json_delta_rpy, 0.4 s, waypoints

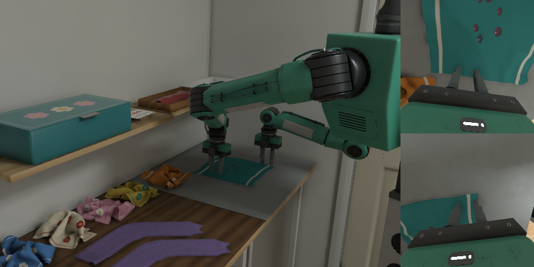R 600 -179 26, 0 -1 -100, -94 -34 1, 30. L 659 73 27, 0 0 -100, -94 -33 0, 30. Base. Camera -526 1200 689, 72 -63 -30, -65 -76 3

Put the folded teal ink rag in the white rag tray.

{"right": {"position": {"x": 28.5, "y": 30.5, "z": 1.0}, "rotation": {"roll": 0.0, "pitch": 0.2, "yaw": 0.0}, "grip": 0.48}, "left": {"position": {"x": -38.7, "y": -39.0, "z": 0.9}, "rotation": {"roll": 0.0, "pitch": 0.1, "yaw": 0.0}, "grip": 0.48}}
